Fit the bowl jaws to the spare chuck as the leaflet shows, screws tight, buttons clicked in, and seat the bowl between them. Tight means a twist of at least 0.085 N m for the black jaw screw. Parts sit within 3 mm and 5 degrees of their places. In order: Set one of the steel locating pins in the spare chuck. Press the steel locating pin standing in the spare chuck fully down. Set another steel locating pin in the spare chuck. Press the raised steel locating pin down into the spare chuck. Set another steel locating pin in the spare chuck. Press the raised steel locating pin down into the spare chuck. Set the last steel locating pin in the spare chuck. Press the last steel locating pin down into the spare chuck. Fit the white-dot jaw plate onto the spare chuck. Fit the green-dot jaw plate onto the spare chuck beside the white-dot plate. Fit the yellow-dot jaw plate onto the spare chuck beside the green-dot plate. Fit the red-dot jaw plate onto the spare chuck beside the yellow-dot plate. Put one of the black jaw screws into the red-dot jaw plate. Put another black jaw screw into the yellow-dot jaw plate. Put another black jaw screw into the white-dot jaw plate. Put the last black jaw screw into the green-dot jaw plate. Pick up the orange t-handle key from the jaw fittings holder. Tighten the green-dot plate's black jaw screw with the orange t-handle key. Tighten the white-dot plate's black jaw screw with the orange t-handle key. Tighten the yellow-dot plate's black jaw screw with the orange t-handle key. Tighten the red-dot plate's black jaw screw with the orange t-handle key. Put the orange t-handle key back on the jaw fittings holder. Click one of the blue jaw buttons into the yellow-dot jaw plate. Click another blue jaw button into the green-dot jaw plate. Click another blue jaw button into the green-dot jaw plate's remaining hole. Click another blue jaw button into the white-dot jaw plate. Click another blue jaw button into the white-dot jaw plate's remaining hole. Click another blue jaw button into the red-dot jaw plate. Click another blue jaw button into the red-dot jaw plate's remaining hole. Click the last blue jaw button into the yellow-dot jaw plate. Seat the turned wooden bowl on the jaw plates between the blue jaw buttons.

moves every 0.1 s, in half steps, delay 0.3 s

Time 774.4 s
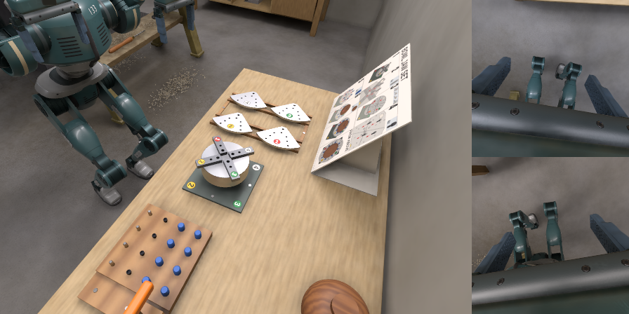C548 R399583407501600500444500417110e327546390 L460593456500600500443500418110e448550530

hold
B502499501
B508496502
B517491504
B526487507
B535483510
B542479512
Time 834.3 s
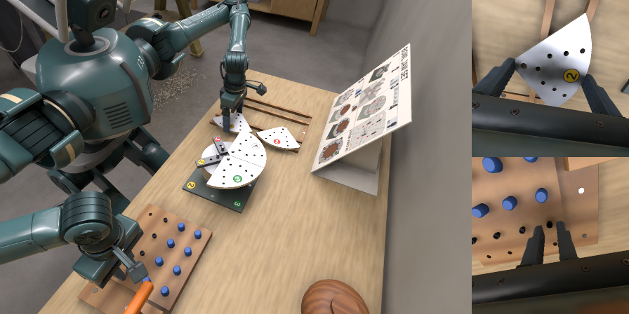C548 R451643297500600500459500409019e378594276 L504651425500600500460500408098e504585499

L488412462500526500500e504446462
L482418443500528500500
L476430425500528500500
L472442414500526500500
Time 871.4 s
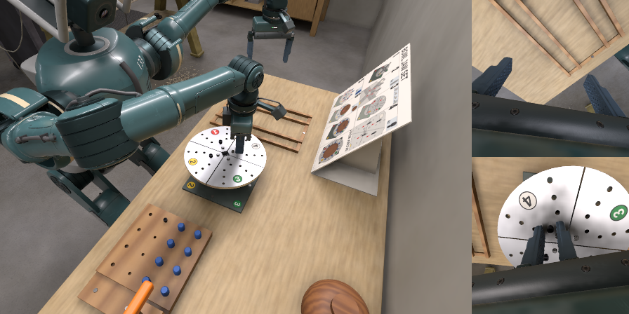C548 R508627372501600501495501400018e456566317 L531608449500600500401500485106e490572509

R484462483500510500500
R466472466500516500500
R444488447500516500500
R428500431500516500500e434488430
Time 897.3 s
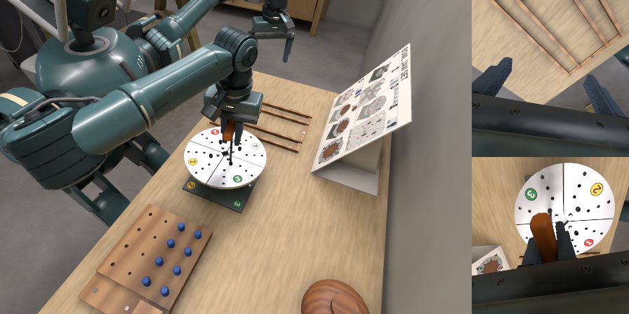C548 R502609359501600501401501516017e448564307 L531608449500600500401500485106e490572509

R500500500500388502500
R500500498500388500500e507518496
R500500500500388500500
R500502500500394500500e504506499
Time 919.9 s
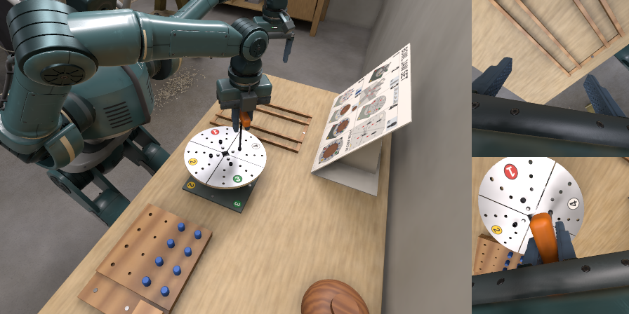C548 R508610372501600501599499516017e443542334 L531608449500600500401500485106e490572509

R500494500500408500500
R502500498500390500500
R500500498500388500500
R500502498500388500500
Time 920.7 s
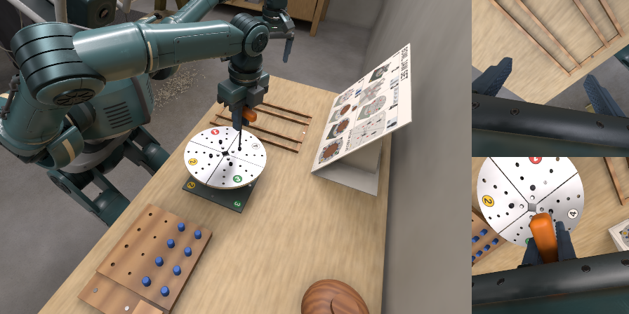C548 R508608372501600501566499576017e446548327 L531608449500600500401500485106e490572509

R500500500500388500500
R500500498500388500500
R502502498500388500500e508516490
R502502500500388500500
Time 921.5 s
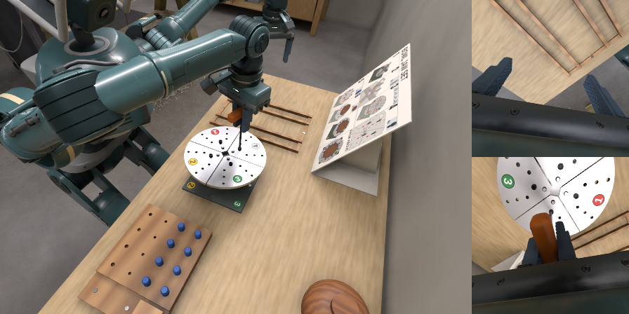C548 R508608372501600501422500563017e452558320 L531608449500600500401500485106e490572509

R502500502498386500500
R500502502500388500500
R500502500500388500500
R500500500500388500500e507516496
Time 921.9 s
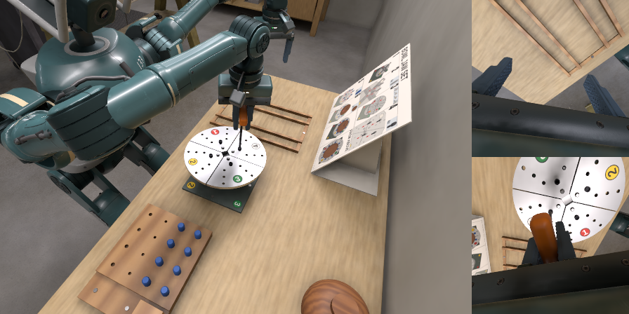C548 R508608372501600501401501487017e454563318 L531608449500600500401500485106e490572509

R500500502498388500500
R500500502498388500500
R500502502500388500500
R500502500500388500500
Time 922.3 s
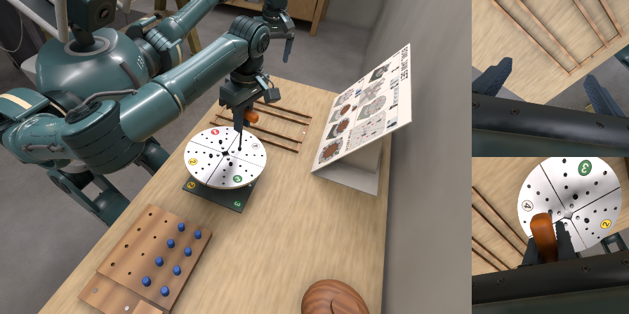C548 R508608372501600501441501420017e457568317 L531608449500600500401500485106e490572509

R498502500500394500500
R498506500498432500500
R500512502498472500500e502502502
hold
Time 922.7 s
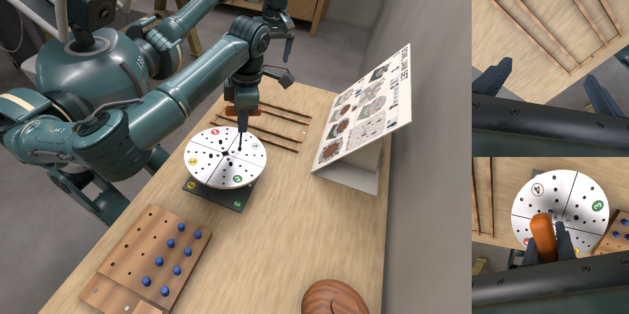C548 R508609372501600501516501401017e459572317 L531608449500600500401500485106e490572509

R500504500500500500500
hold
hold
R500504498500546500500
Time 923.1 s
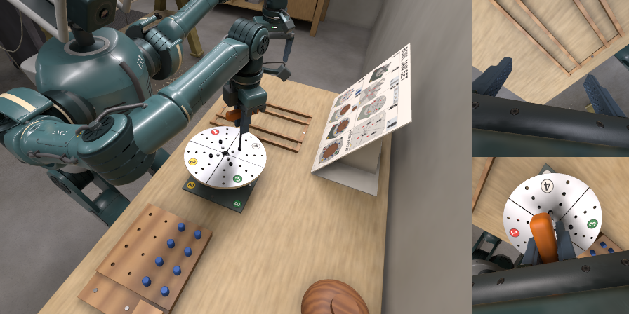C548 R508610372501600500546500411017e460573317 L530608449500600500401500485106e490572509

R502504498500592500500
R502504498502614500500
R502504498500616500500e490480500
R500504498500618500500
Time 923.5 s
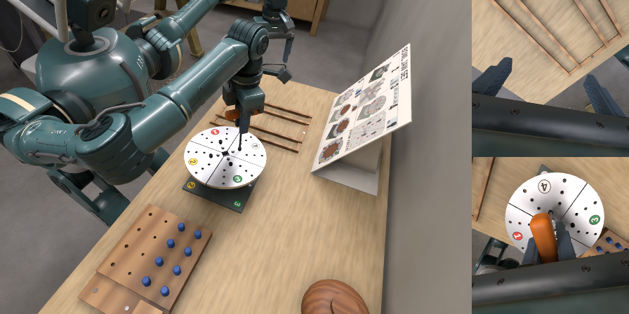C548 R508610372501600501527500404017e459573316 L530608449500600500401500485106e490572509

R500504498500618500500
R500504498500618500500
R500504498500616500500e489476504
R500504498500616500500
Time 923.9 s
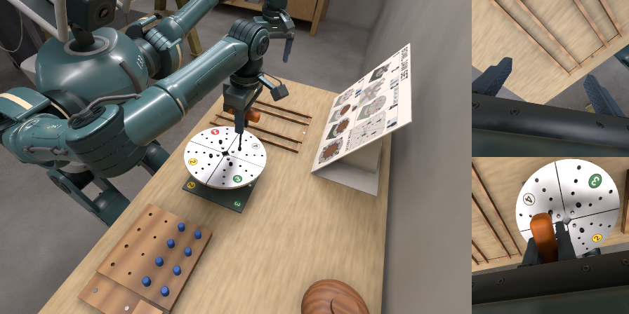C548 R508610372501600501448501414017e458569317 L530608449500600500401500485106e490572509

R500504498500618500500
R500502498500618500500
R500502498500616500500e483472508
R498502498500616500500
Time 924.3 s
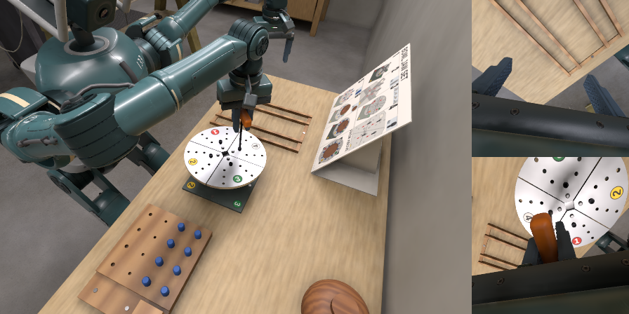C548 R508610372501600501402501479017e455565317 L530608449500600500401500485106e490572509

R498502498500616500500
R498502500500616500500
R498502500500614502500e485472517
R498502500500614502500
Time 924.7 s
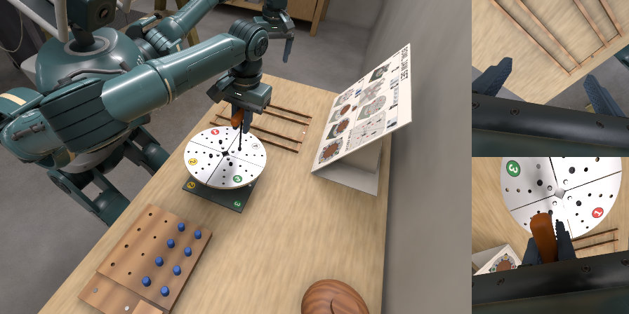C548 R508610372501600501419501558017e453560319 L531608449500600500401500485106e490572509

R498502500500614502500
R498502500498614502500
R498502502500616502500e485470528
R498502502500616502500
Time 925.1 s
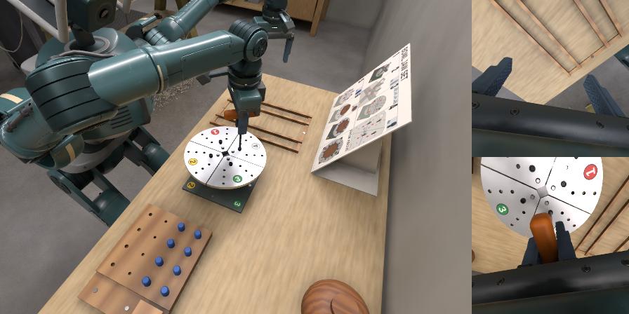C548 R508610372501600501487499599017e450554322 L531608449500600500401500485106e490572509

R498502502500614502500
R500500502500614502500
R500500502500614502500
R500500502500614502500e484474538
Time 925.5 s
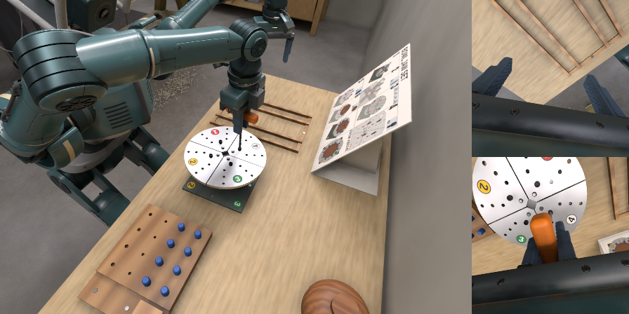C548 R508610372502600501564498576017e446548327 L531608449500600500401500485106e490572509

R500498502500606502500
R498492500500558500500
R498484500500500500500
R498484500500444500500
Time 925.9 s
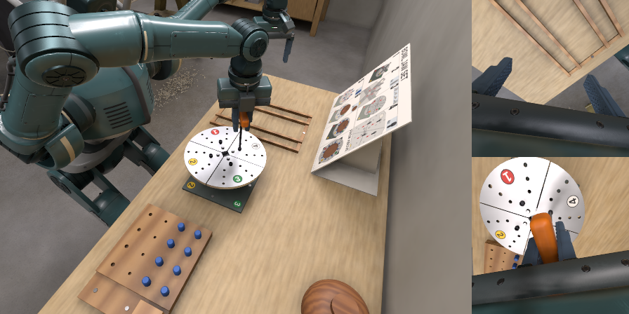C548 R508610372501600501600499506017e444543333 L531608449500600500401500485106e490572509

R500494500500408500500
R500502498500390500500
R500502498500388500500
R500500498500388500500
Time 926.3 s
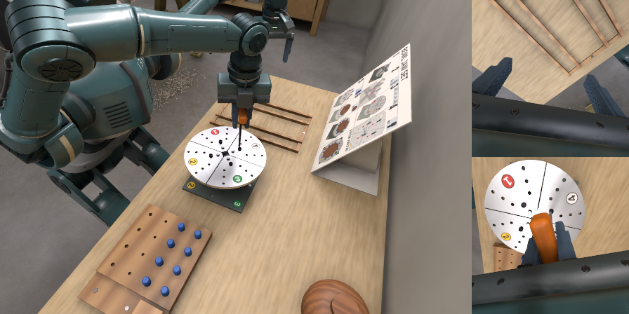C548 R508608372501600500599499515017e443542334 L530608449500600500401500485106e490572509

R500500498500388500500e513522477
R500502498500388498500
R500502500500388498500
R502500500498388500500
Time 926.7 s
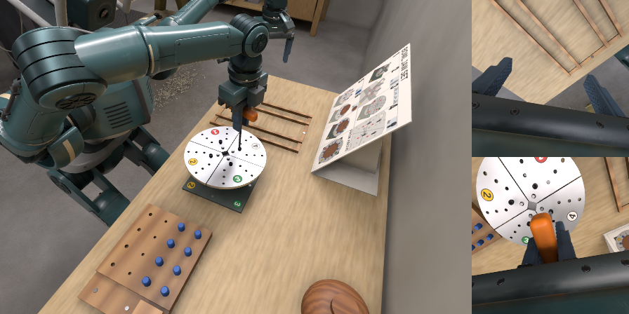C548 R508608372501600501558499582017e446548327 L531608449500600500401500485106e490572509

R502500498498388500500
R502500498500388500500e513524485
R500502498500388500500
R500500500500386500500
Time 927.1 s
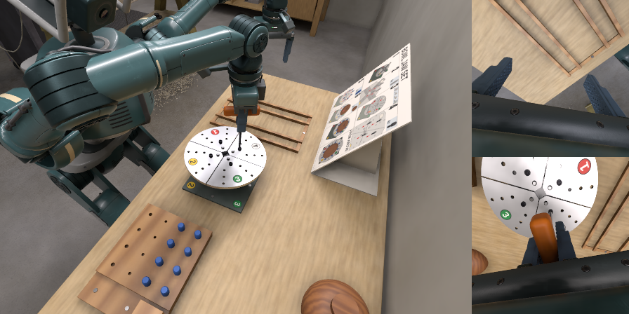C548 R508608372501600501481500598017e449553323 L531608449500600500401500485106e490572509

R500502500500386500500
R502500500500388500500
R502500500500388500500e511520496
R502500500498388500500
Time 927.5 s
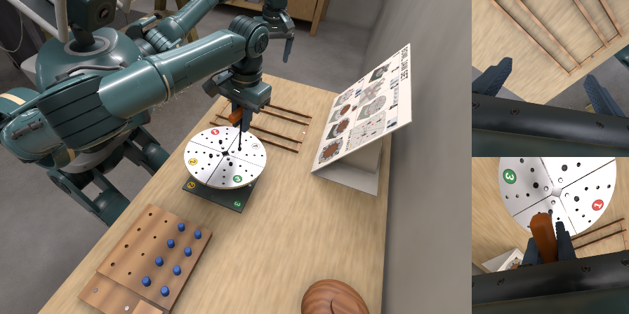C548 R508608372501600501416500554017e452559319 L531608449500600500401500485106e490572509

R500502502498388500500
R500502502500388500500
R500500502500388500500
R500500500500388500500e507516496
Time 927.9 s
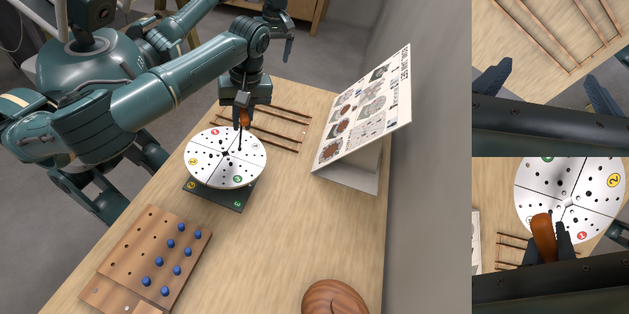C548 R508608371501600500403501477017e455564318 L531608449500600500401500485106e490572509

R500500502500386500500
R500500502500386500500
R500502502498388500500
R500502500498388500500
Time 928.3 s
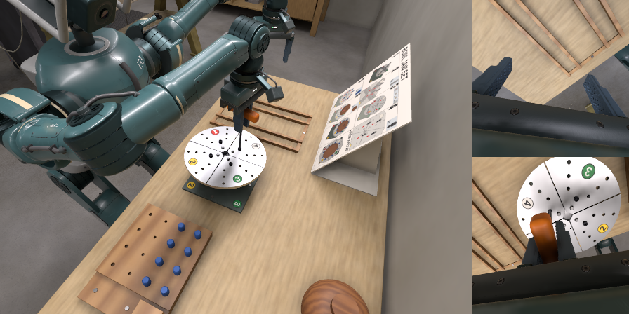C548 R508609372501600501449501414017e457568317 L531608449500600500401500485106e490572509

R500502500500394500500
R500506502500432500500
R500512500
R498510500500496500500
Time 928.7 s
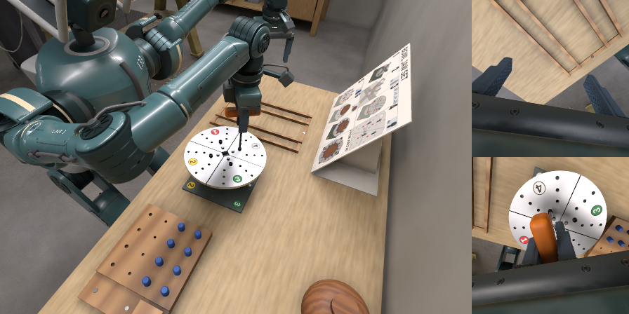C548 R508609372501600501526500404017e459573317 L531608449500600500401500485106e490572509

hold
hold
hold
R500504500500546502500e497486503
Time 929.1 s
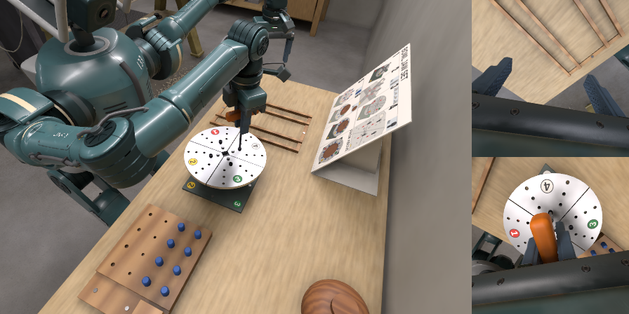C548 R508610372502600501545500411017e460575316 L530608449500600500401500485106e490572509

R500504500500592502500
R500504498500614500500
R500504498500616500500
R500504498500616500500
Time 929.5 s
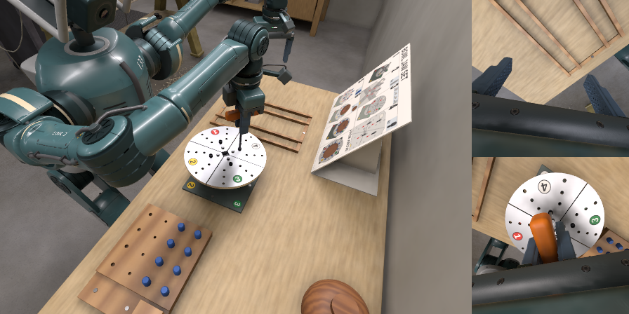C548 R508610372501600501527501404017e460574316 L531608449500600500401500485106e490572509

R500504498500616502500
R500504498500618500500e488476502
R500504498500618500500
R500502498500616500500
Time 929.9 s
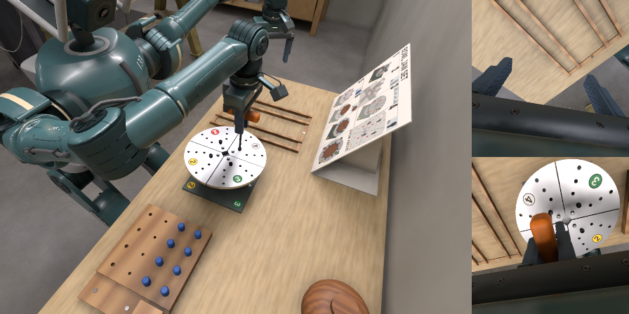C548 R508610372501600501449501414017e458570316 L530608449500600500401500485106e490572509

R500502498502616500500
R500502498502618500500e485474505
R500502498500618500500
R500502498500616502500
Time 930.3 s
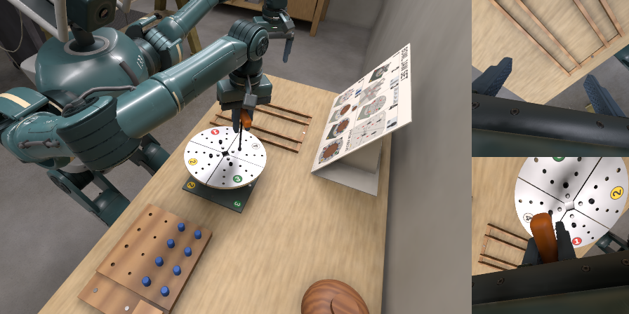C548 R508610372501600501402501479017e456566317 L531608449500600500401500485106e490572509

R498502500500614500500
R498502500500614500500e486470513
R498502500498614500500
R498502500500614502500
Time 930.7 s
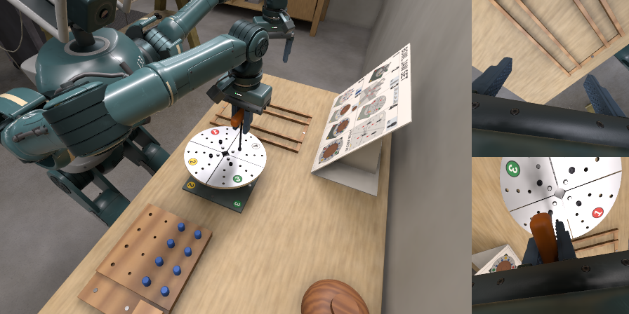C548 R508610372501600502419500559017e453561319 L531608449500600500401500485106e490572509

R498502500500614502500
R498502500500616502500e485470524
R498502502498616502500
R498502502498614502500
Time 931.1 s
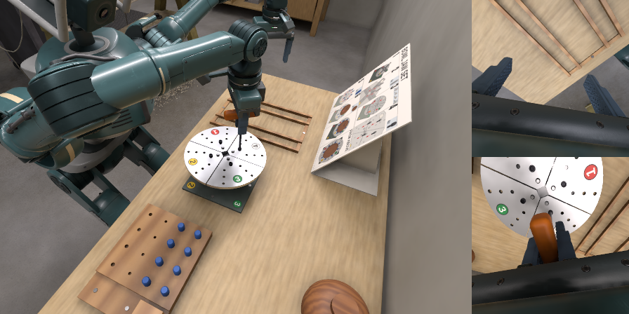C548 R508610372501600501487499599017e450555321 L531608449500600500401500485106e490572509

R500502500500614502500
R500500500500614502500
R500500500500614502500e485472534
R498500502500614500500
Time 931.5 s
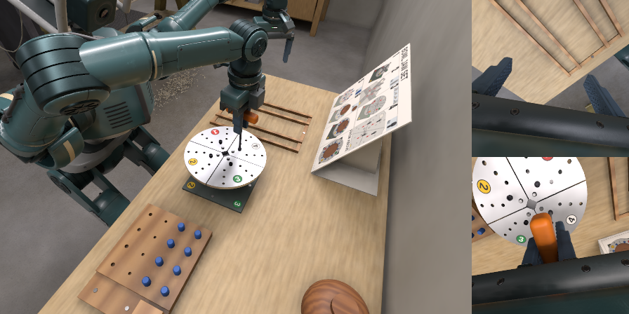C548 R508610372501600501564499577017e447549326 L531608449500600500401500485106e490572509

R498498502500606500500
R500492502
R500484500500500502500
R498486500500444502500
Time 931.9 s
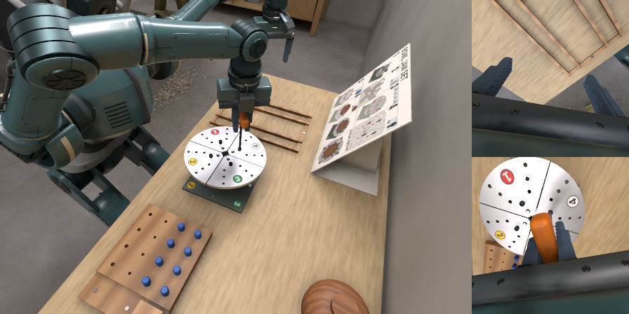C548 R508611372502600501600498506017e444544332 L531608449500600500401500485106e490572509

R500494498500408500500
R500500498500390500500
R500500498500388498500
R500502498500388498500e513524475
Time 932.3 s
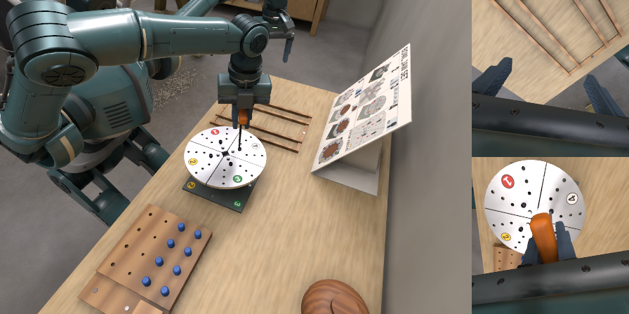C548 R508608372501600501599499515017e443543333 L530608449500600500401500485106e490572509

R500502500500388500500
R500500500498388500500
R500500498500388500500
R500500498500388500500
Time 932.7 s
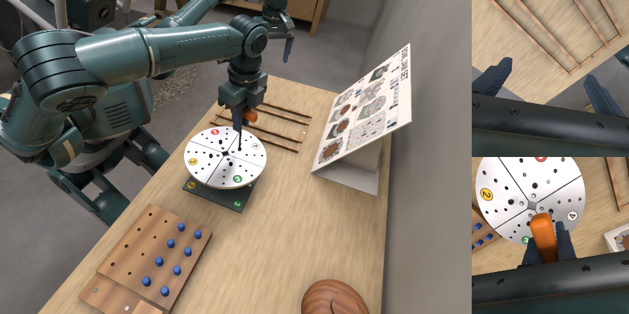C548 R508609372501600501558499582017e447548326 L531608449500600500401500485106e490572509

R502502498500388500500e513522485
R502502500500388498500
R500502500500388498500
R500500500498388500500
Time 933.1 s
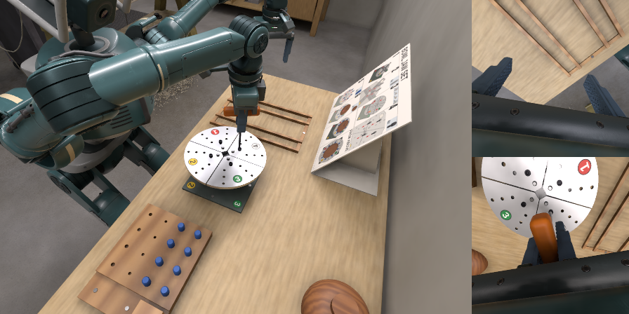C548 R508609372501600501481499598017e450555322 L531608449500600500401500485106e490572509

R502500500498386500500
R502500500500386500500
R500500500500388500500e509520494
R500500500500388500500
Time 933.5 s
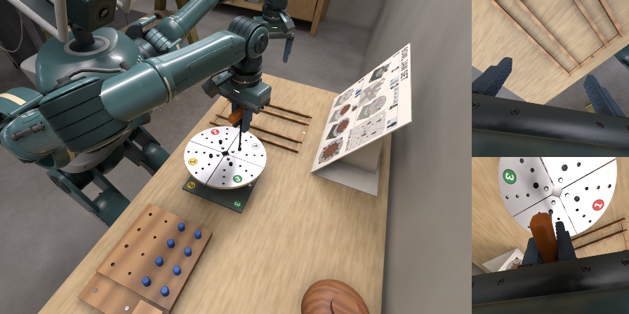C548 R508609372501600500411501546017e454561319 L531608449500600500401500485106e490572509

R500500502498388500500
R502502500498388500500
R502502500498388500500
R500500502500388500500e510516498
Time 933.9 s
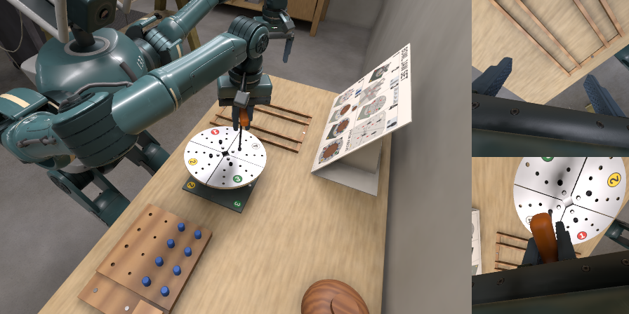C548 R508609372501600501403501477017e455564318 L531608449500600500401500485106e490572509

R500500502500388500500
R500500502500386500500
R500502500498386500500
R500502502498388500500
